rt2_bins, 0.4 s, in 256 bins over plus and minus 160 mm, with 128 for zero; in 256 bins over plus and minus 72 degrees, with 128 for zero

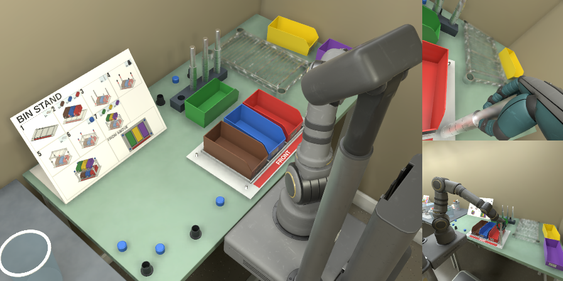R 271 -379 170, -1 1 -100, 74 -67 -1, 11, tips 12 26 104, 19 51 105, 4 49 105. Base. Camera -201 671 1146, 44 -51 -74, -75 -66 1

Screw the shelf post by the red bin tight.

0 128 128 128 128 128 82 255 128 127 128 127 127 128 128 128 128 128 128 128
